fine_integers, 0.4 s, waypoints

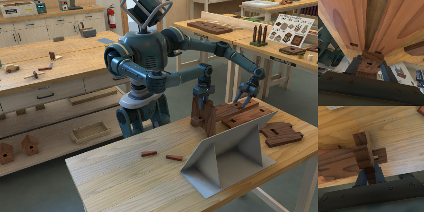R 415 29 1009, 0 -1 -100, -29 -96 1, 20. L 494 288 944, -20 -65 -73, 96 -29 -1, 56. Base. Camera 1148 -1084 1726, -61 64 -47, 74 67 -4
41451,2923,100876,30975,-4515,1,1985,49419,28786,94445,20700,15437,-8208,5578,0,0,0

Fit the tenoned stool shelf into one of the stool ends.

41448,2962,100961,31025,-4501,43,25,49359,28687,94510,20781,15475,-8284,7979,-30,-11,-2
